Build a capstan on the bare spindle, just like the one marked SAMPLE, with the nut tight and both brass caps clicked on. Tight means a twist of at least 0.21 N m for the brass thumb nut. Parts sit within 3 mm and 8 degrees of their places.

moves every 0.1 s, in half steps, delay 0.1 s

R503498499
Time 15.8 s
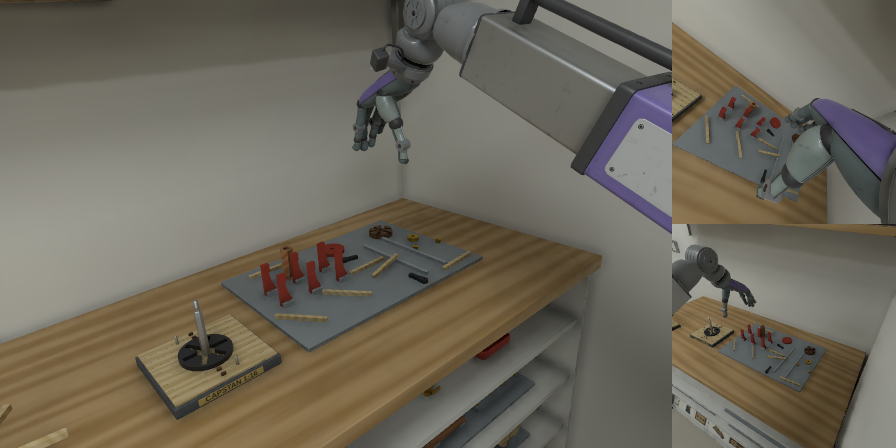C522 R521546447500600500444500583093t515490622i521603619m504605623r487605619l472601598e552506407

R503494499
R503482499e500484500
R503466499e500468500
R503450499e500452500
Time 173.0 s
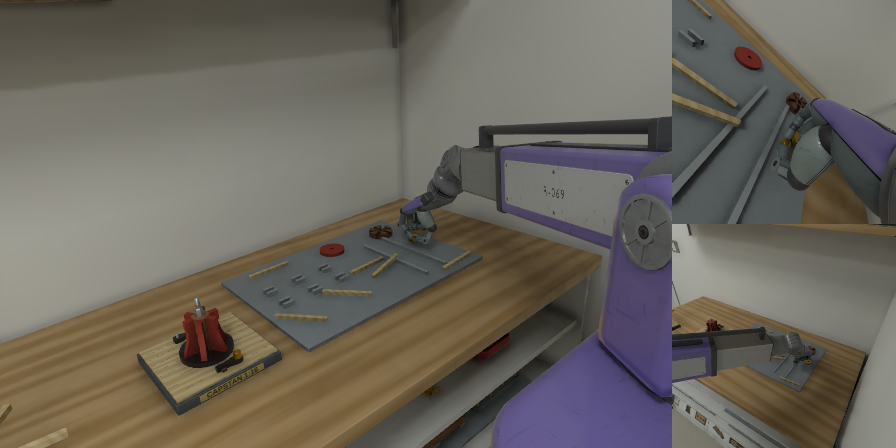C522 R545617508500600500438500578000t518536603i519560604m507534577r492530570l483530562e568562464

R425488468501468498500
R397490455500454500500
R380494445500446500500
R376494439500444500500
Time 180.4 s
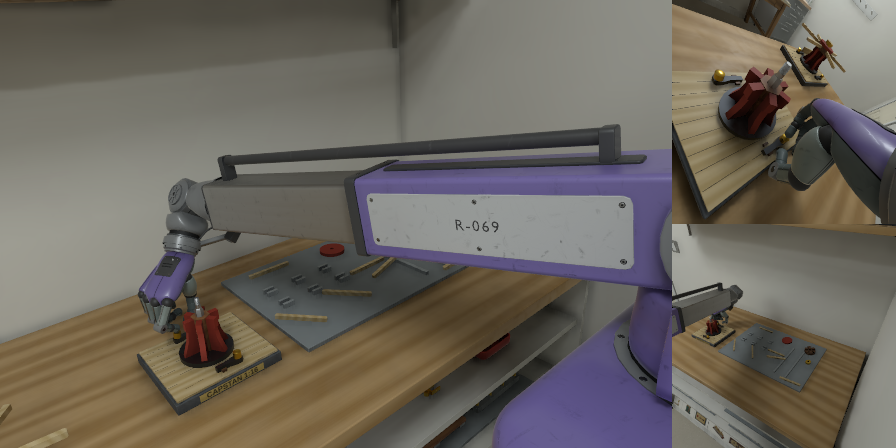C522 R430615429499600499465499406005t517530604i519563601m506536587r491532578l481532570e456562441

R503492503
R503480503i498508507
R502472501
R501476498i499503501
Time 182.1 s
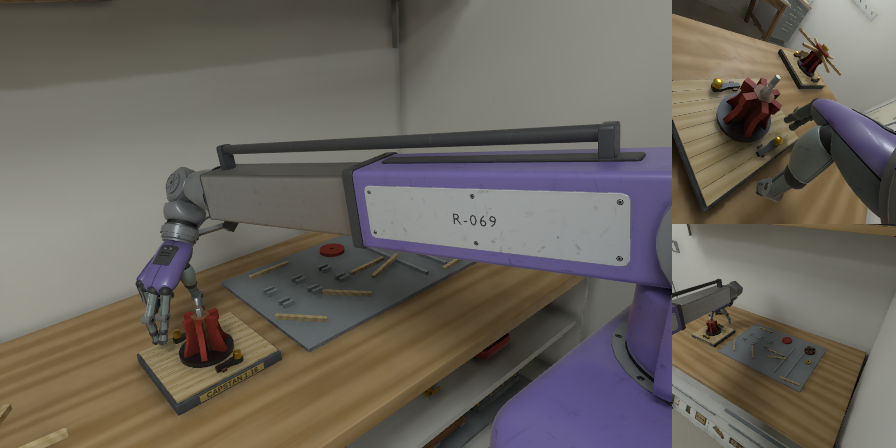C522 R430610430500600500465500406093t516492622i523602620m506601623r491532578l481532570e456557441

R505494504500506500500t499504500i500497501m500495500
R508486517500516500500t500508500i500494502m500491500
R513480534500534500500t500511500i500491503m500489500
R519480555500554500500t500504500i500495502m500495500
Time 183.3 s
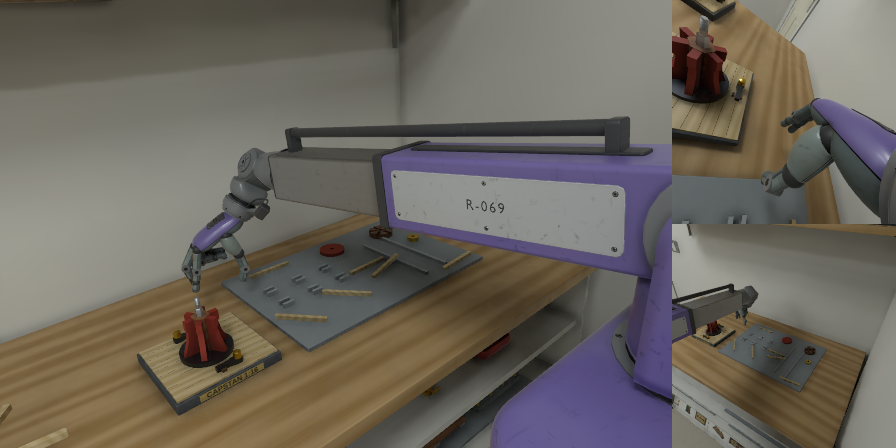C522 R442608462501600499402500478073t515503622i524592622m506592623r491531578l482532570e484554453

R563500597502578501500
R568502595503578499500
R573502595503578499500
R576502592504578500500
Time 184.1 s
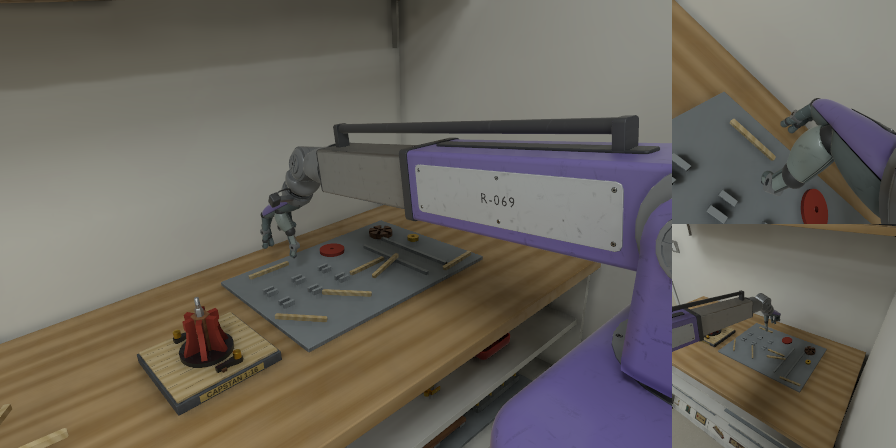C522 R469609499500600499434501575073t515504622i524591622m506592623r491531579l482532570e504556460

R598504574503578499500
R600504570502578496500
R601502564502576496500
R602502560502576496500
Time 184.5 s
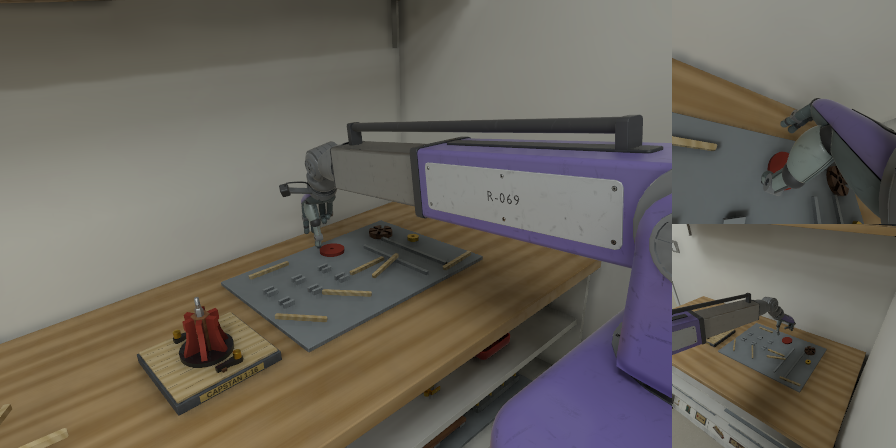C522 R486610513499600499475501597073t515504622i524591622m506592623r491531579l482532570e509557467

R607502556502578496500
R605502550501578498500
R603502545501578498500
R600502537501576498500
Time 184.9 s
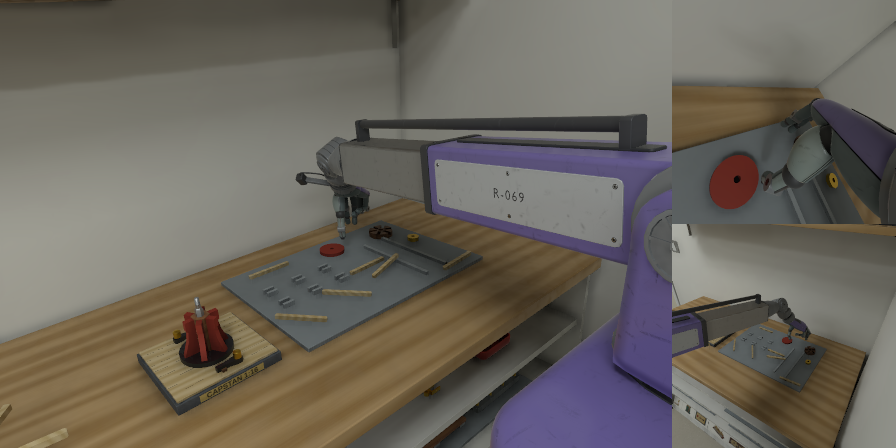C522 R508611526499600499532501595073t515504622i524591622m506592623r491531579l482532570e514557476

R586502528502566496500
R563500520500548496500
R539500511499530497500
R518500504
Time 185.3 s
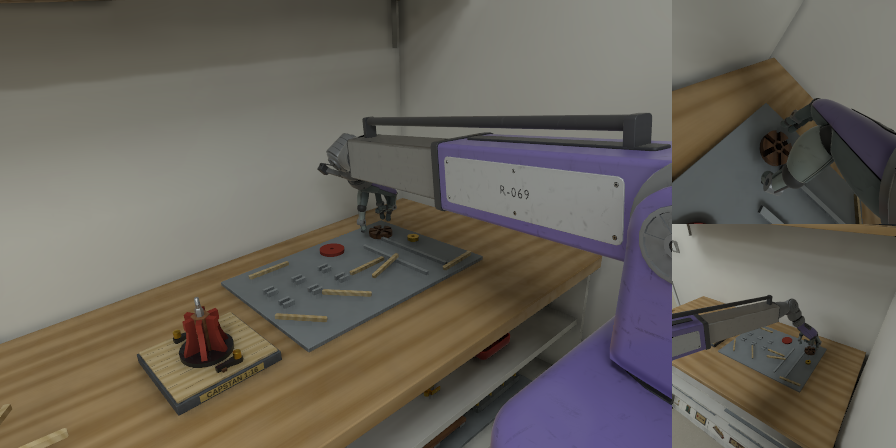C522 R524611532499600500570500572073t515504622i524591622m506592623r491531579l482532570e518558487

hold
hold
hold
hold
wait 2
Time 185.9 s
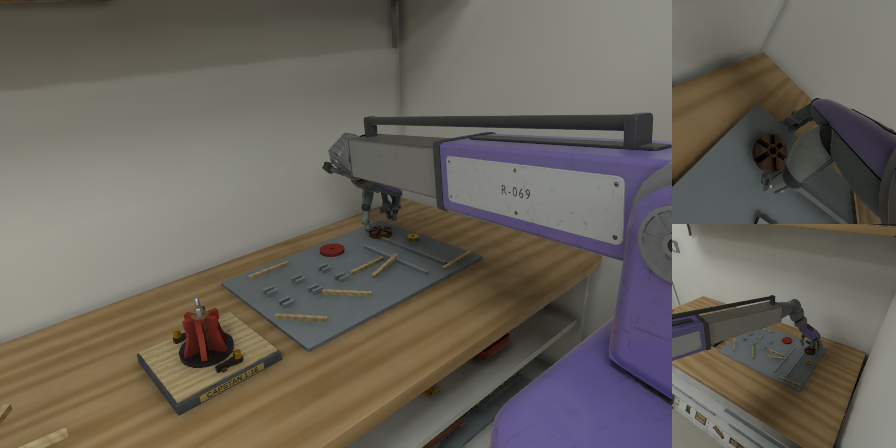C522 R526612533500600500574500568073t515504622i524591622m506592623r491531579l482532570e518558488

R500498496
hold
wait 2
R503510499500502500500
R503522499
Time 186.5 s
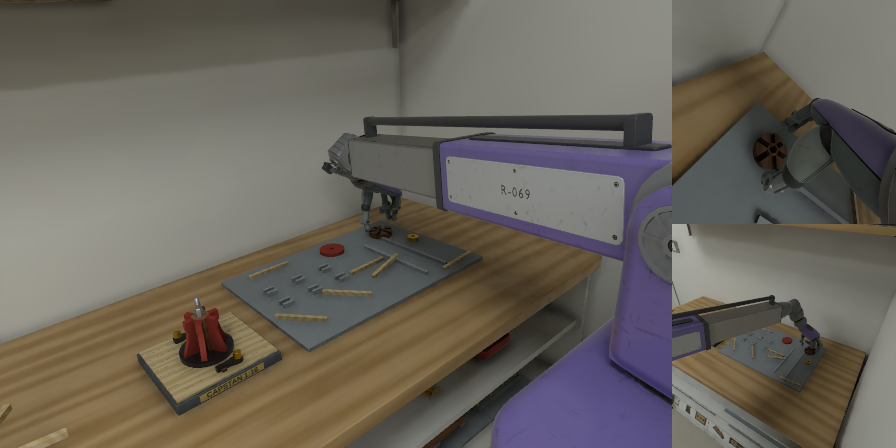C522 R526612533500600500574500568073t515504622i524591622m506592623r491531579l482532570e518558488

R501528498
R501526498
R501516498
hold
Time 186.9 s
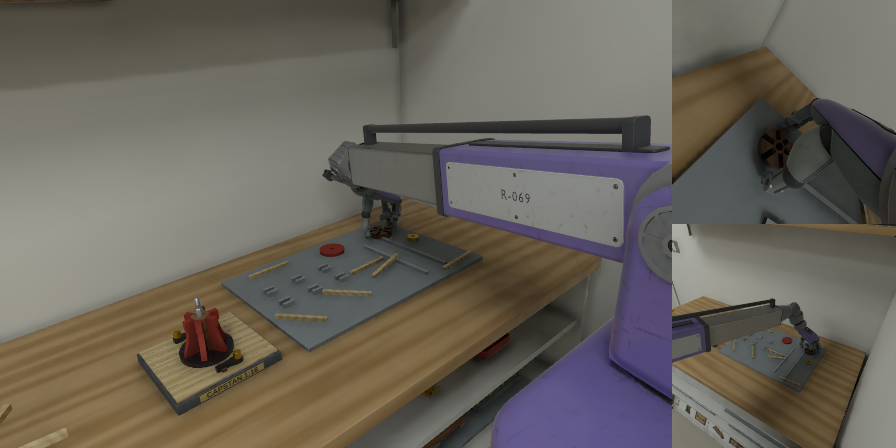C522 R526617533500600500574500567073t515504622i524591622m506592623r491531579l482532570e518563488

hold
Rt500502500i500498500m500498500
Rt500505500i500495501m500495500
Ri500494500
Ri500494500m500495500
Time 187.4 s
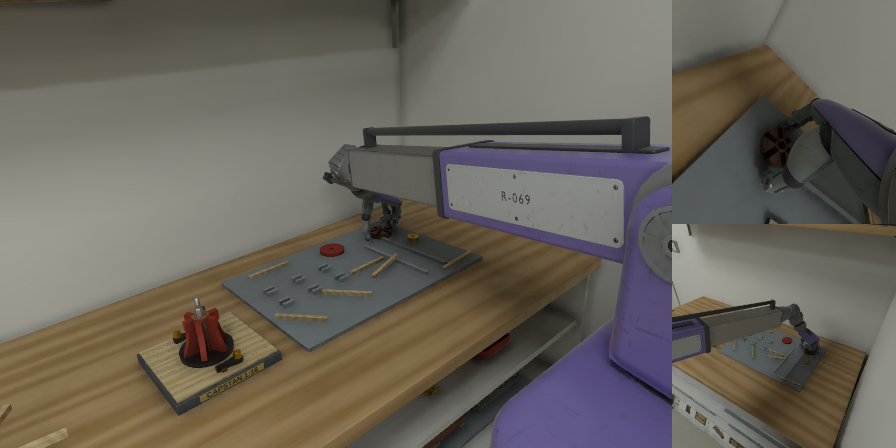C522 R526618533500600500574500567071t515504622i524590623m506591623r491531579l482532570e518564488

Rt500503500i500496500m500495500
Ri500495500m500495500
Rt500503500i500494500m500495500
Rt500504500m500495500
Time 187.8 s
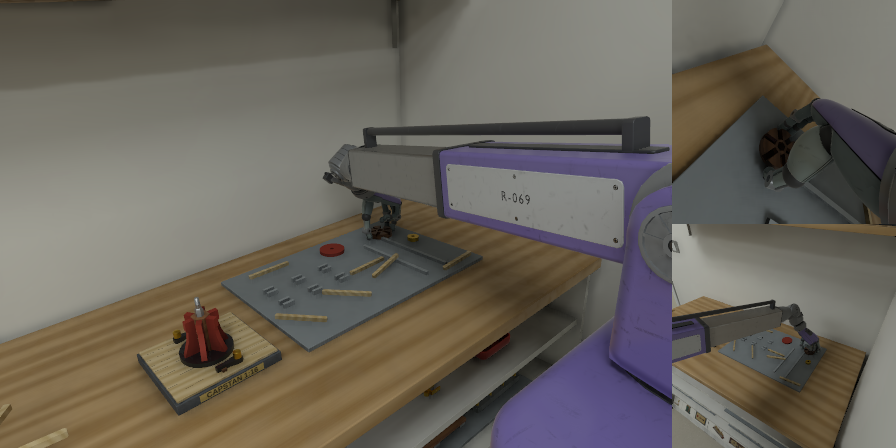C522 R526618533500600500574500567060t515509622i524583623m506584623r491531579l482532570e518564488

Rt500505500i499500500m500495500
Rt500501500i500499500m501500500
Rt500508499i500495500m500497499r500500498l500500499
Rt500515498i500491500m500493499r500499496l501500497
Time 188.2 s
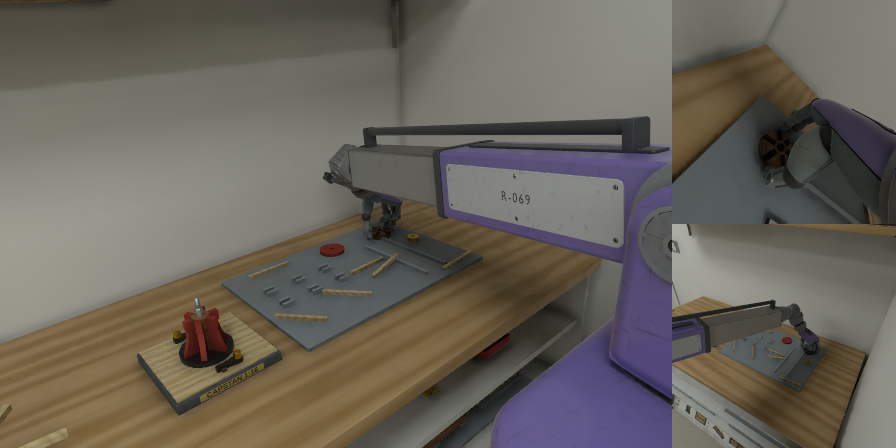C522 R526618533500600500574500567056t516510622i524581623m506580623r491531579l482532570e518564488

R503496499t501519497i499489499m500490498r500499496l502499496
R503486499m500490498r500499496l502500496
R503474499t501519497i498488499m500489498r500499496l502500496
R501466498r500499496l501499496
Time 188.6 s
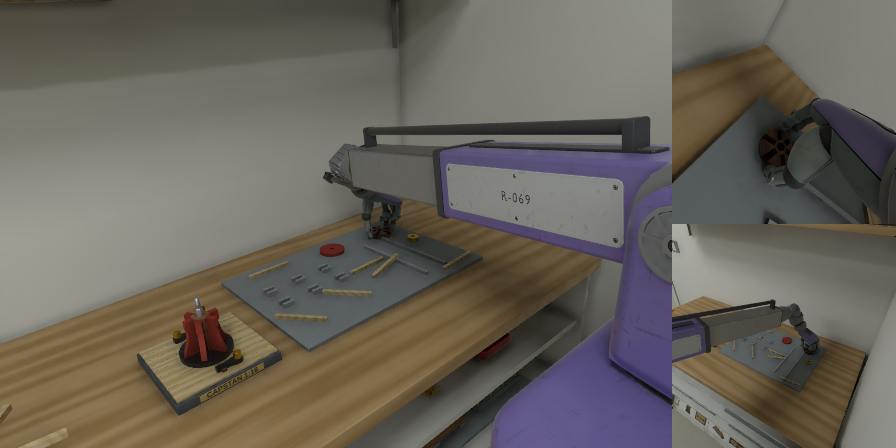C522 R526617533500600500574500567053t515512622i524580623m506580623r491530575l483531566e518563488

R501464498r500499496l501499496
R501476498t501520496r500499496l501499496
Ri499489499r500499496
Rr500499496l500500498
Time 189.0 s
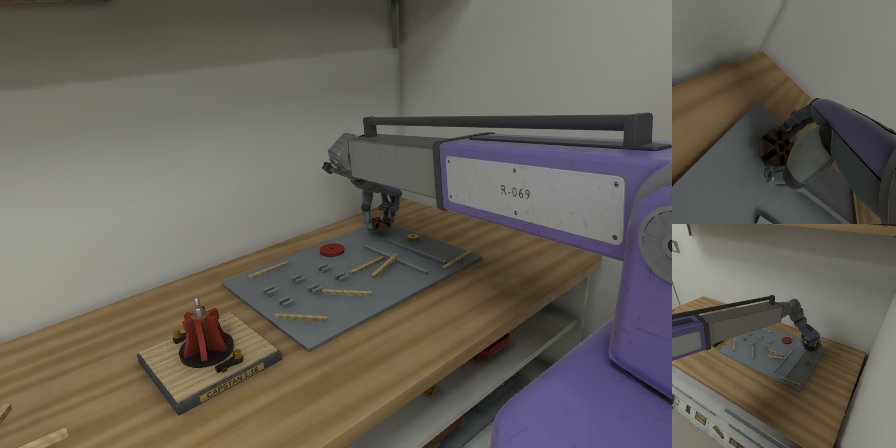C522 R526611533500600500574500567053t515512622i524579623m506579623r492529571l484530561e518558488

Rr500499496
hold
R493494490i499488499r500500497l500501499
R480490477502498501500
R455484455500494500500
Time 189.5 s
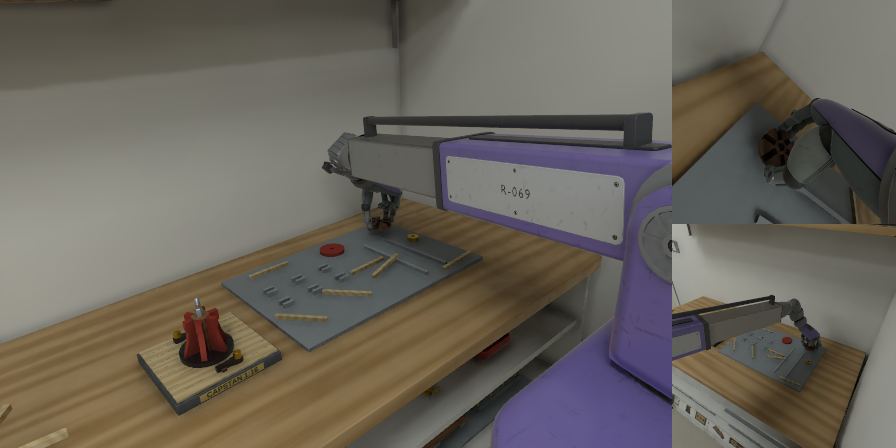C522 R526611532500600500574500567053t515512622i524580623m506579623r492528567l483530558e517558488

R431478431500492500500r500501497l501500500
R412472413500490500500
R406470402500488500500
R407470400500486500500
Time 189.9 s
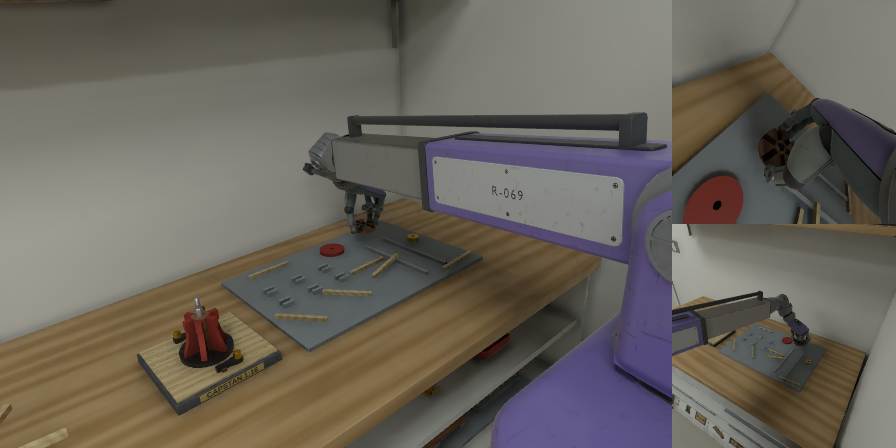C522 R513608520500600500571500571052t515512622i524580623m506579623r492529565l483531557e508555475

R409470396497488501500
R412472396497488501500
R412472394497488501500
R415472393500486500500
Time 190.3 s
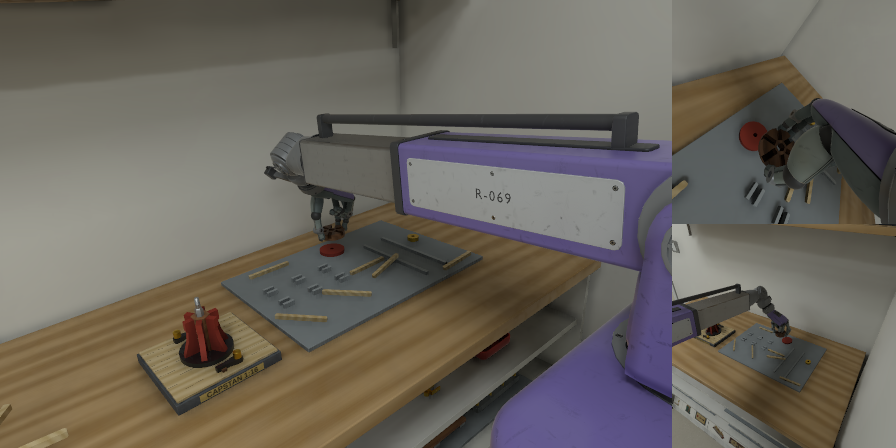C522 R495602500500600500565500576052t515512622i524580623m506579623r492529564l483531556e494550456

R417470389499486502500
R420470386497486501500
R422470387497488501500
R424470383498488499500
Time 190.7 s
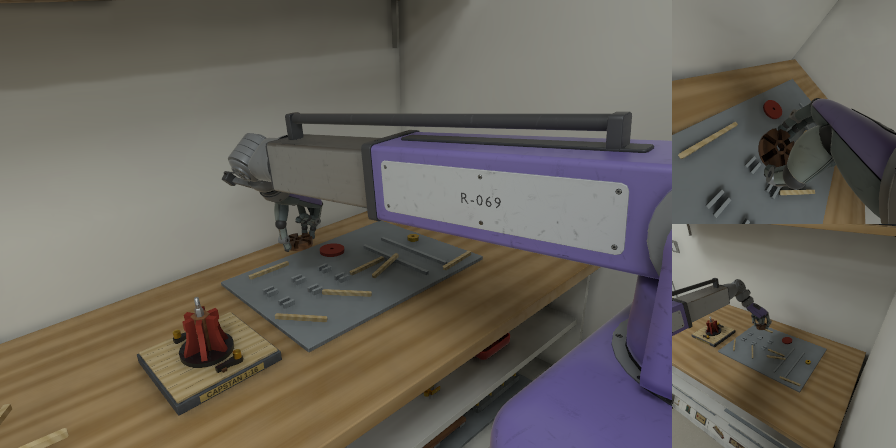C522 R478597478500600500557500582052t515512622i524580623m506579623r492529564l483531556e483545435

R426470384498488499500
R430470384497486501500
R432472381497486501500
R434472380497486501500
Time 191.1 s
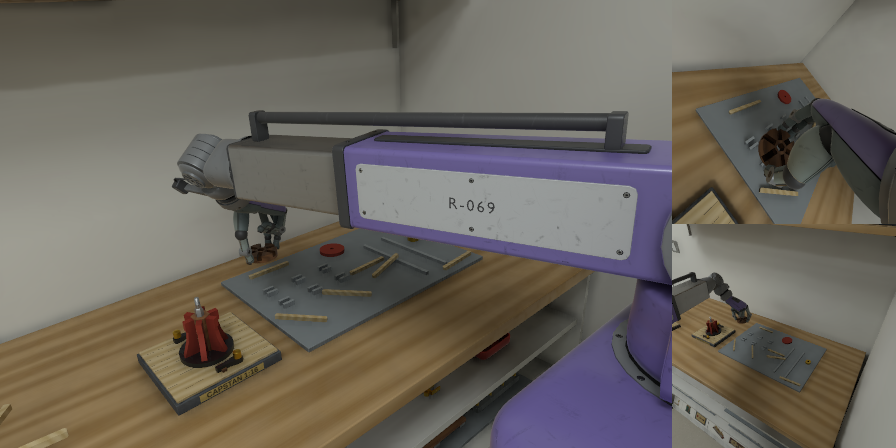C522 R463591455501600500550500587052t515512622i524580623m506579623r492529564l483531556e472540414

R433470377497486501500
R441476385499488502500
R448490393500488500500
R461502416498490499500
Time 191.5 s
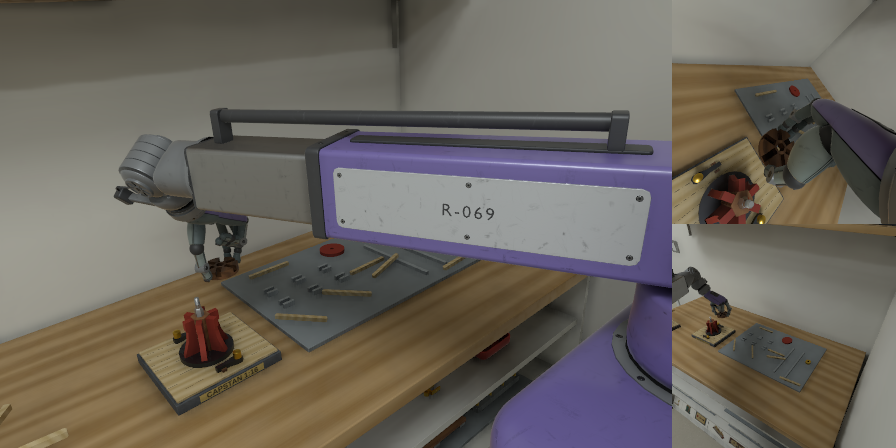C522 R450586432501600500542500591052t515512622i524580623m506579623r492529564l483531556e464536393

R477512445
R488512473497496501500
R496506489
hold
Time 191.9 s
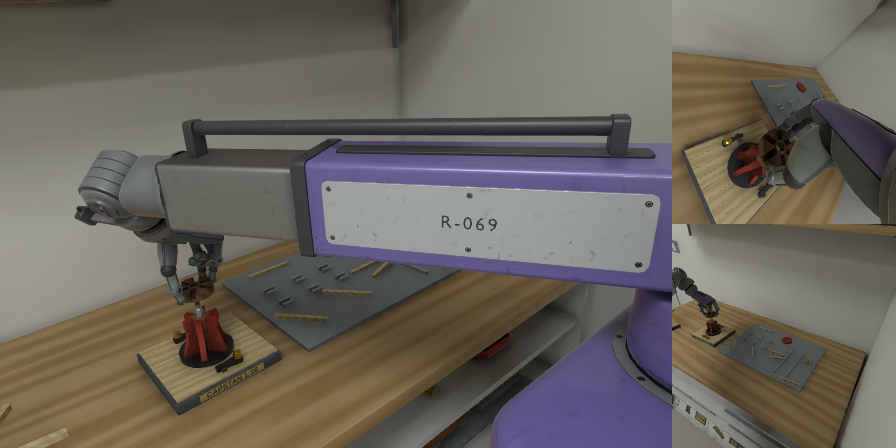C522 R444588419501600500537500593052t515512622i524580623m506579623r492529564l483531556e460538383

Rt502519496i498488499
hold
hold
R503498499
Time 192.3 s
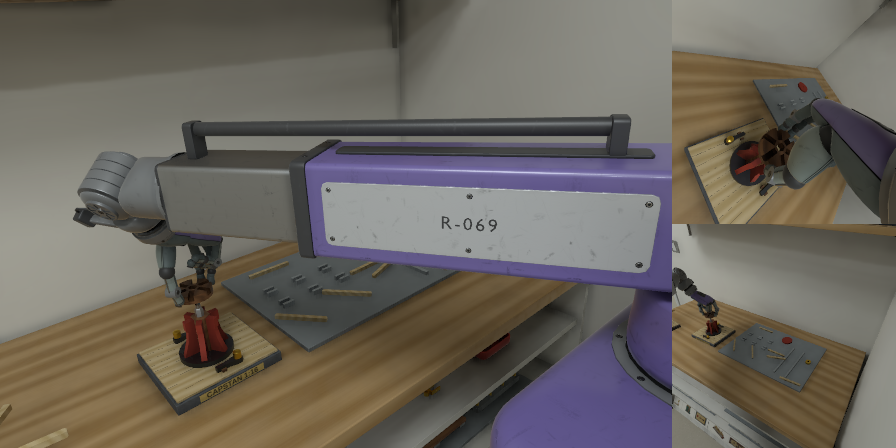C522 R443588419501600499537500593052t516512622i524580623m506579623r492529564l483531556e460538383

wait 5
R504498502
hold
R504498502
hold
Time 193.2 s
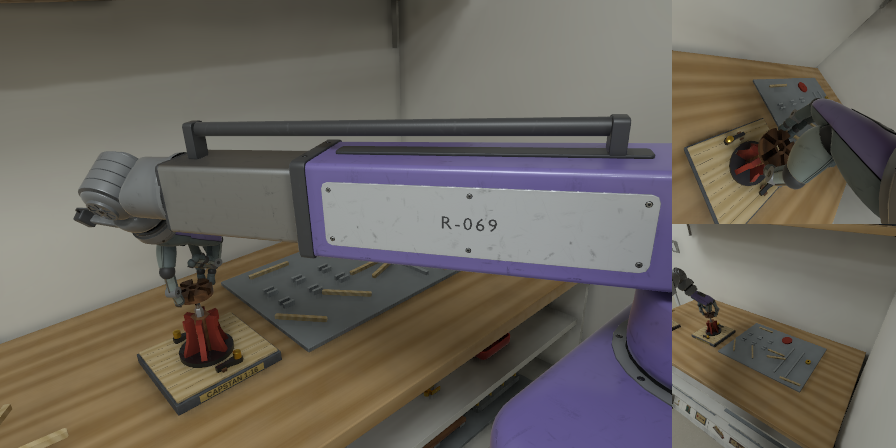C522 R444588419501600499537500593052t516512622i524580623m506579623r492529564l483531556e460538383

Rt500519496
hold
R503504499
R506512496500498500500
R506520496
R505524498500498500500
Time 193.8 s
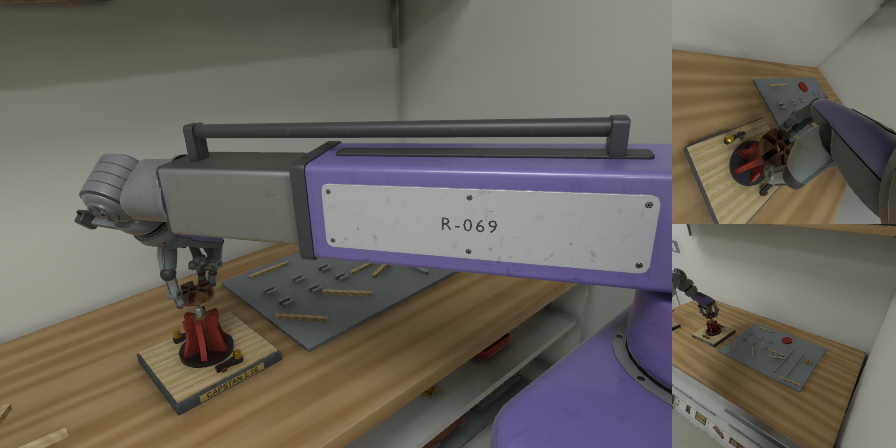C522 R444590419501600499536500593052t516512622i524580623m506579623r492529564l483531556e460539382

R503524499
R502518501
R502510501
hold
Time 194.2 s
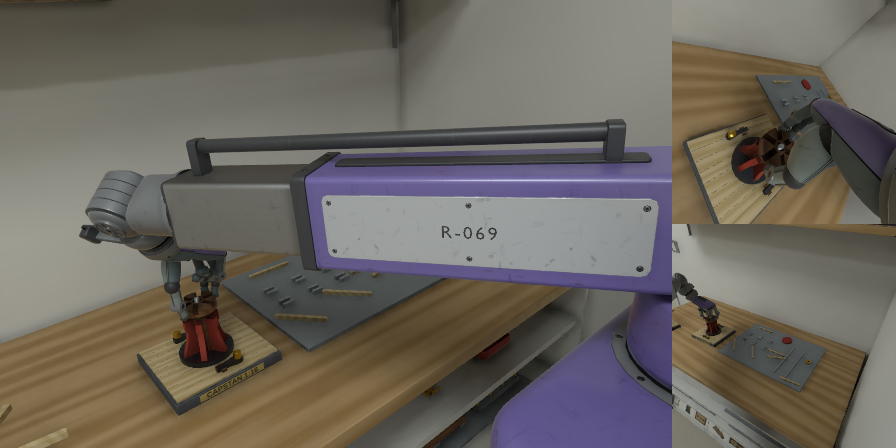C522 R444595418501600499536500593052t516512622i524580623m506579623r492529564l483531556e461543382

hold
hold
R502506501
R502512501t499514497i499491499m500492498
R503512499t500505500i500497500m500497500r500500499
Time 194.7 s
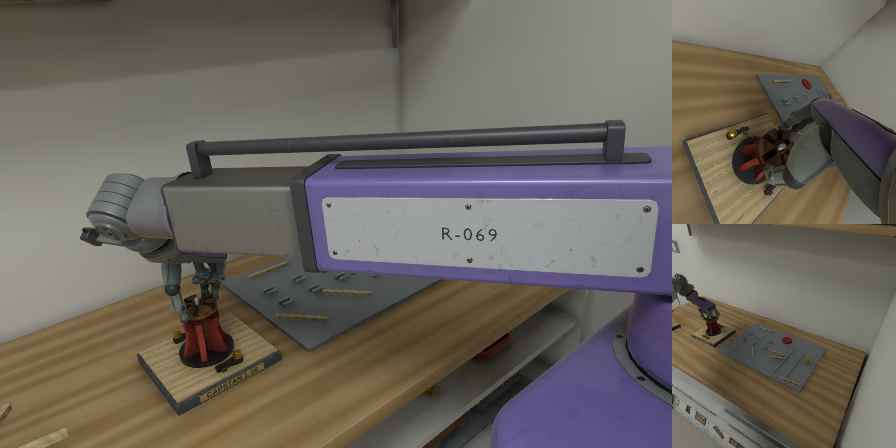C522 R444595418501600499536500593052t516512622i524580623m506579623r492529564l483531556e461544382

R503506499t500499500i500501500m500501500r500500501l500500499
Rr499500500l499500500
Ri500501500m500501500r500500499l500500501
Rt500499500m500501500r500500499l500500501
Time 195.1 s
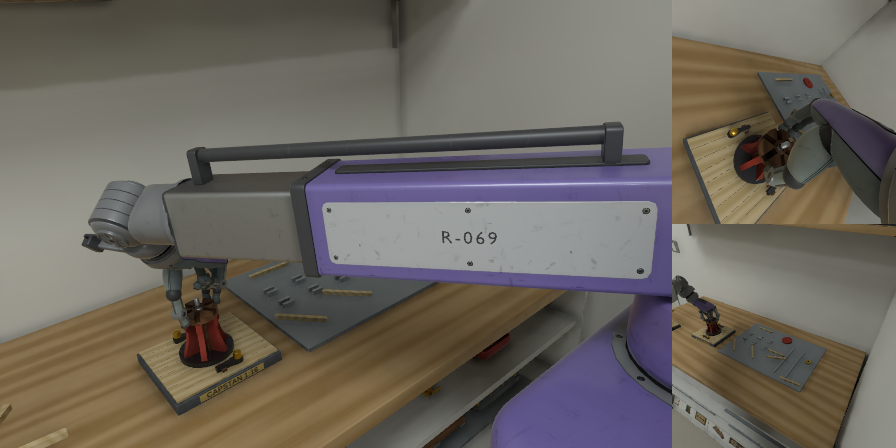C522 R444597418501600499536500593056t516510623i524581623m506581623r492529565l483531556e461545382

Rt500497500i500503500m500503500l501500500
Rt500493499i500507500m500508499r500500503l500500502
Ri500508500m500508500r500499505l500500508
Rt500498500r499502509
Rm500502500r499502507l500501508
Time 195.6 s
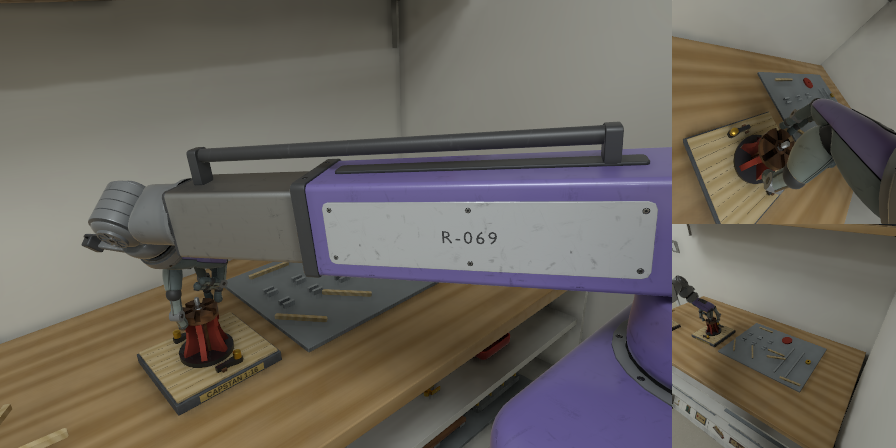C522 R444597418501600499536500593069t516504622i524588623m506588623r492528568l483531559e461545382

R504492502r500501504l500501504
R504484502r500501503
R502478501r500501503l500501502
R503478499l500501502
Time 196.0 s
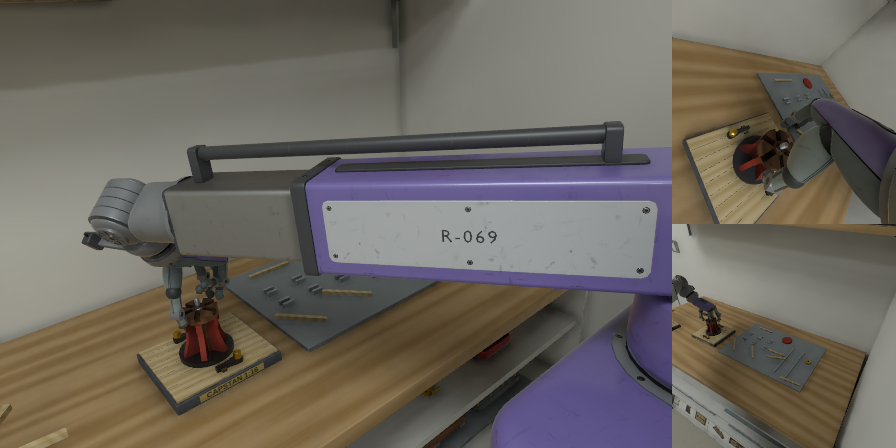C522 R444596418501600499536500593071t516505622i524591623m506590623r492530575l482531566e461544382

R503486499t499500500l500501504
hold
hold
R502498501
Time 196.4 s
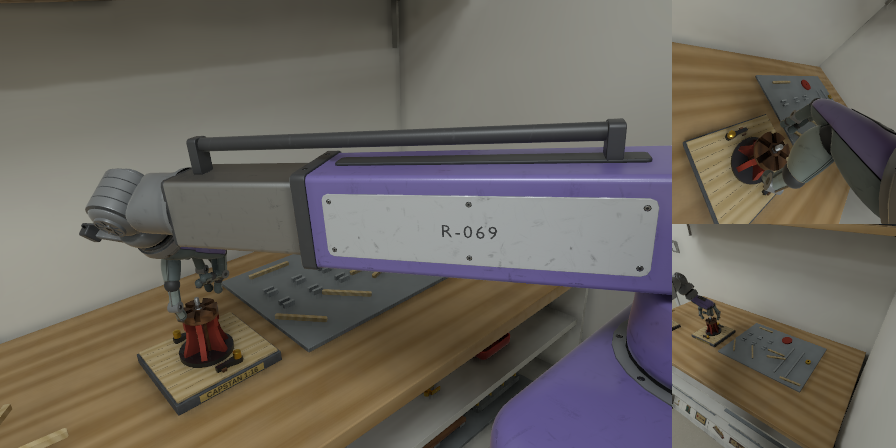C522 R444594418501600499536500593071t515505622i524591623m506590623r492531578l482532569e461542382

Rt500499500i498502500m500495500
Rt500494500i496506498m499483497
Rt500489500i494510497m499459481
Rt500487500i494510497m500458474
Ri495507497m501470475
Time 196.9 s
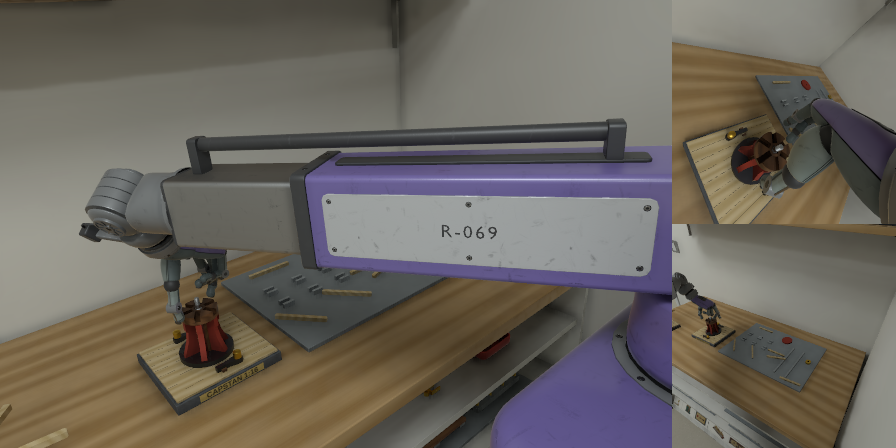C522 R444594418501600499536500593067t515497623i519598621m505559613r492531578l482532570e461542382

hold
Rm501494492
Rm500496493
R504496502t500502500i500499501m500498494
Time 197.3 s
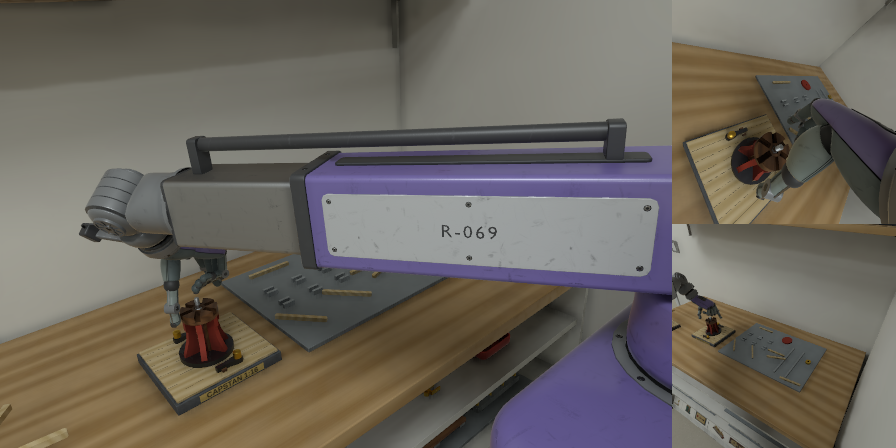C522 R444594418501600499536500593066t515490622i515603619m506538592r492531578l482532570e461542382

R508486512500502500500t500505500i500495502m500499496
R514476531500504500500t500508499i500492502
R526474563500510500500t500510499i500491502
R539480593500516500500t501509499i500491501
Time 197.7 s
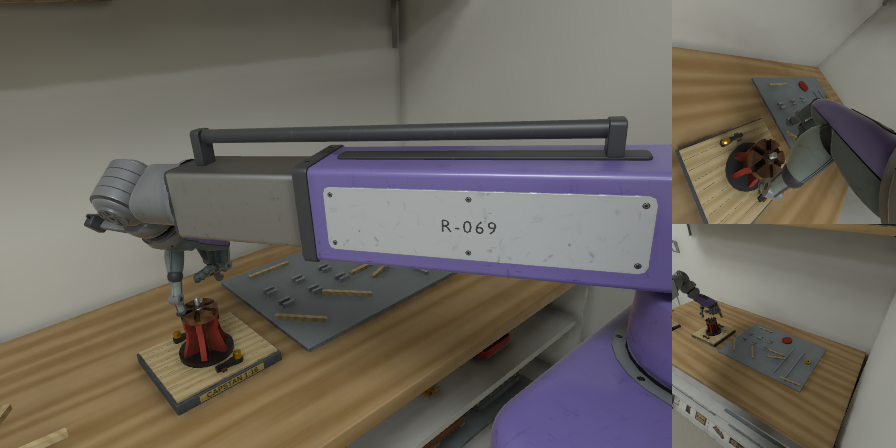C522 R446591422501600499537500593055t515497622i515597620m506537587r492531578l482532570e461540384

R548498612502518501500t500508500i500495501
R550518616502518501500t500512500i500491502m500499497r500499497l501500498
R553530615502518501500t500500501i500499500m500499500r499500500l500500501
R557534616502520501500t500499500i500498500m500500501
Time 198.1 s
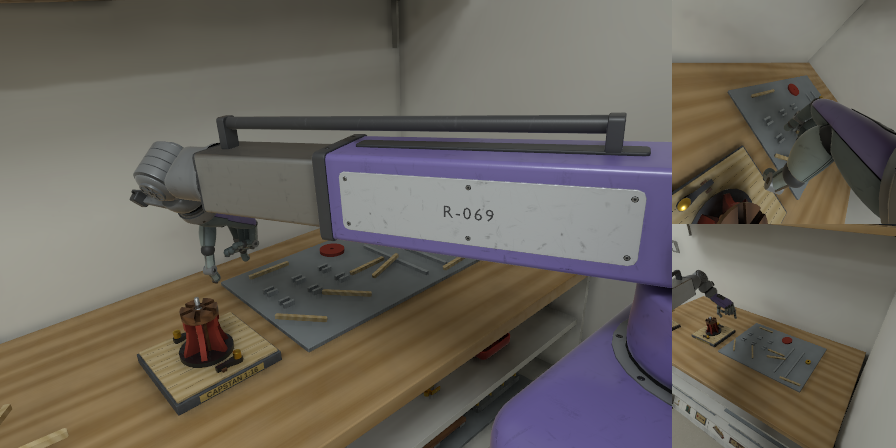C522 R453591441501600499547501588040t515507622i515589622m506536586r492531578l482532569e465540402

R559534615502520501500t498496499i500503499r500500501
R562534614502518501500
R565534613502518501500t500499499
R565536612502518501500r500500499
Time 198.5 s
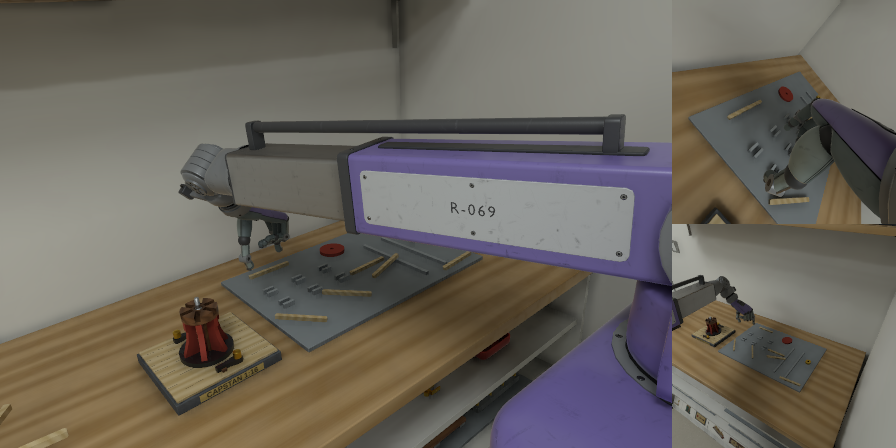C522 R466599467500600499559501581042t513506621i515589622m506536587r491531579l482532570e471546424

R567534608503518499500
R571534610503520499500
R572534608502518501500
R572534606502518501500
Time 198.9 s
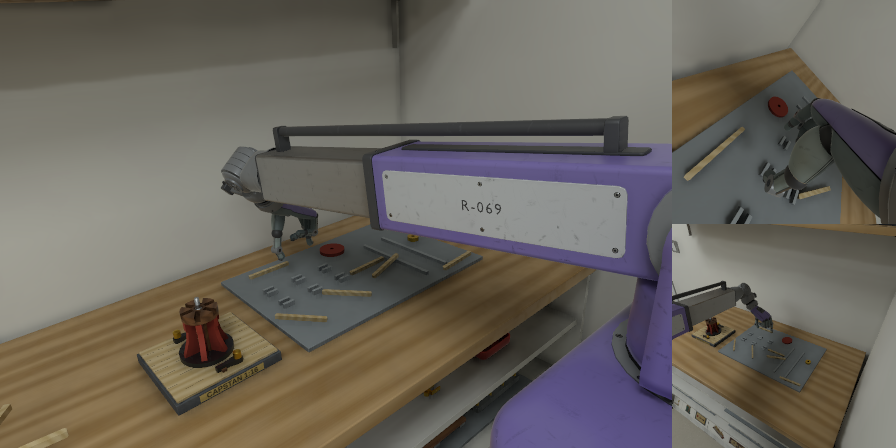C522 R479606489500600499569500572043t514505621i515590621m506536587r491531579l482532570e478552445

R575534600502518501500
R570532592503516499500
R556528570501512498500
R536522545501508498500
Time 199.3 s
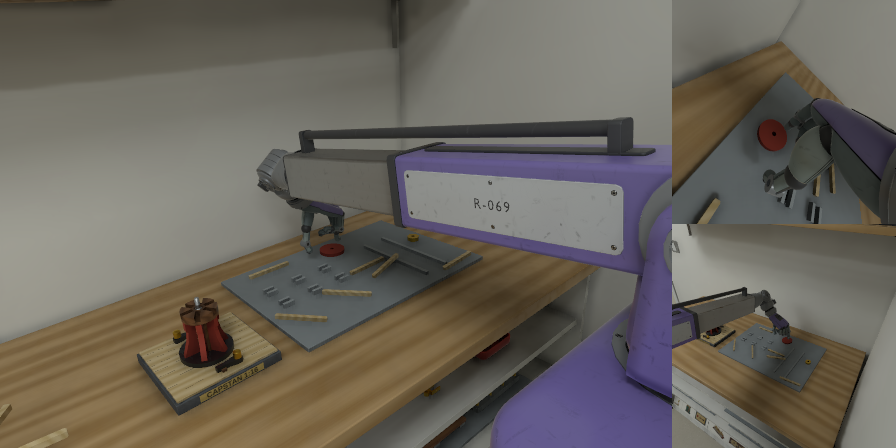C522 R493613508500600500577500564043t514505621i515590621m506536587r491531579l482532570e487558465

R519512522502504501500
R508504506502502501500
hold
R501498498
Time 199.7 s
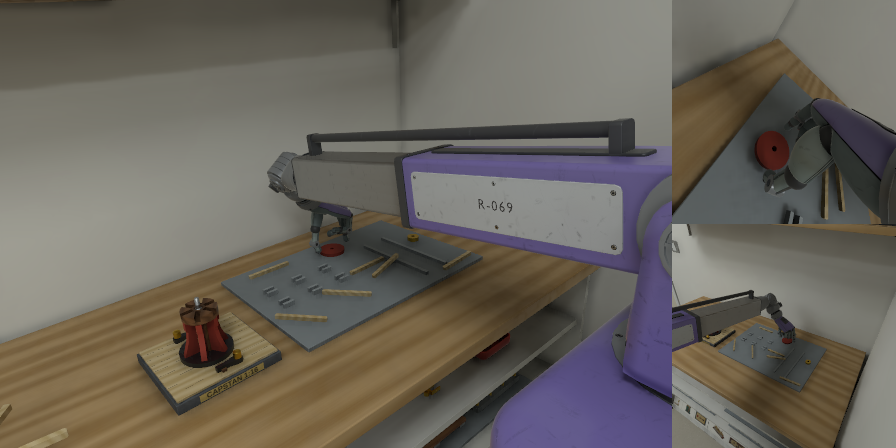C522 R496615512500600500579500561043t514505621i515590621m506536587r491531579l482532570e491561472

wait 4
R501496498
hold
hold
R502498496
hold
hold
R502506501
